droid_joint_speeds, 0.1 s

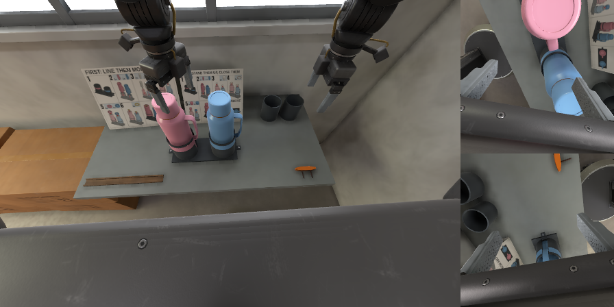R joints 131 36 -127 109 -69 27 -109, 500 -302 362, 0 0 -100, -100 7 0, 110. L joints 133 13 -125 106 -56 34 -120, 497 127 383, 1 0 -100, 86 -51 1, 110. Torso joints 735. Base. Camera 116 -4 693, 49 -3 -87, -6 -100 0

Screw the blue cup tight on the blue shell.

done
